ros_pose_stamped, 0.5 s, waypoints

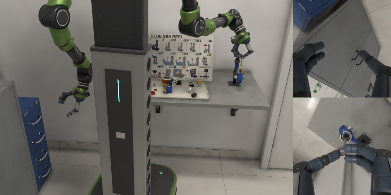R 401 -536 975, -4 -13 -99, 57 81 -13, 6, tips 0 -12 129, 12 11 130, -12 11 130. L -82 340 784, -23 66 -71, -54 -70 -47, 72, tips 0 45 145, 12 -44 146, -12 -44 146. Base. Camera -1352 -450 1567, 86 23 -45, 26 -97 0
right_pose: {position: {x: 0.4005, y: -0.5358, z: 0.9746}, orientation: {x: 0.299, y: 0.952, z: -0.069, w: 0.001}}
right_gripper: {position: 0.0059}
right_thumb: {thumb_x: 0.0000, thumb_y: -0.0118, thumb_z: 0.1290}
right_index: {index_x: 0.0115, index_y: 0.0112, index_z: 0.1305}
right_middle: {middle_x: -0.0115, middle_y: 0.0112, middle_z: 0.1300}
left_pose: {position: {x: -0.0817, y: 0.3402, z: 0.7844}, orientation: {x: -0.897, y: 0.228, z: 0.207, w: 0.316}}
left_gripper: {position: 0.0723}
left_thumb: {thumb_x: 0.0000, thumb_y: 0.0453, thumb_z: 0.1453}
left_index: {index_x: 0.0115, index_y: -0.0443, index_z: 0.1461}
left_middle: {middle_x: -0.0115, middle_y: -0.0439, middle_z: 0.1461}
base: {forward: 0.0000, left: 0.0000, turn_left: 0.000}

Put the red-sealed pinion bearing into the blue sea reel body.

right_pose: {position: {x: 0.4009, y: -0.5358, z: 0.9656}, orientation: {x: 0.299, y: 0.953, z: -0.057, w: -0.017}}
right_gripper: {position: 0.0000}
right_thumb: {thumb_x: 0.0000, thumb_y: -0.0095, thumb_z: 0.1276}
right_index: {index_x: 0.0115, index_y: 0.0097, index_z: 0.1297}
right_middle: {middle_x: -0.0115, middle_y: 0.0099, middle_z: 0.1297}
left_gripper: {position: 0.0728}
left_thumb: {thumb_x: 0.0000, thumb_y: 0.0456, thumb_z: 0.1453}
left_index: {index_x: 0.0115, index_y: -0.0446, index_z: 0.1462}
left_middle: {middle_x: -0.0115, middle_y: -0.0442, middle_z: 0.1461}
